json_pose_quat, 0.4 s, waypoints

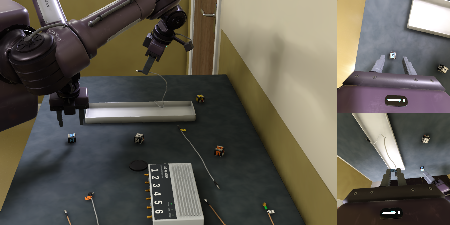R 601 -21 202, -10 42 -90, -87 -48 -13, 17. L 349 62 80, 23 29 -93, 79 -61 0, 50. Base. Camera -409 -957 734, 69 57 -45, 65 -76 2
{"right": {"position": [0.601, -0.021, 0.202], "rotation": [0.164, -0.847, 0.483, 0.150], "gripper": 0.017}, "left": {"position": [0.349, 0.062, 0.080], "rotation": [0.081, -0.882, -0.432, -0.168], "gripper": 0.050}, "base": [0.000, 0.000, 0.000]}

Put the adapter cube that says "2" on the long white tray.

{"right": {"gripper": 0.000}, "left": {"position": [0.351, 0.071, 0.019], "rotation": [0.083, -0.882, -0.432, -0.167], "gripper": 0.038}}
